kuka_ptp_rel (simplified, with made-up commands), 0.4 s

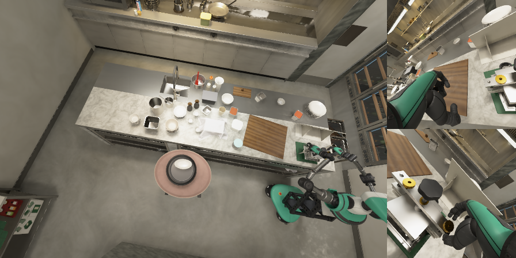R joints 72 8 -57 88 39 -92 45, 529 71 236, 0 0 -100, 96 27 0, 42, tips 15 18 124, 24 75 125, 6 75 125, -10 40 66, -21 39 60. L joints 119 76 -94 112 73 -89 56, 465 358 330, 0 1 -100, -92 -39 0, 26, tips 16 -18 106, 17 -76 107, 6 -43 74, -10 -40 66, -21 -39 59. Torso joints 375. Base. Camera -174 1575 1925, 37 2 -93, 18 -98 5

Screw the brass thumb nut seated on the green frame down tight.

R: PTP_REL {A1 -0.04, A2 0.02, A3 -0.21, A4 0.07, A5 0.04, A6 -0.05, A7 -0.48}
R: GRIP(38.3)
R: SET_thumb({thumb_x -0.6, thumb_y 3.4, thumb_z -0.1})
R: SET_index({index_x 0.0, index_y -2.1, index_z 0.2})
R: SET_middle({middle_x -0.2, middle_y -1.3, middle_z -0.1})
L: GRIP(26.3)
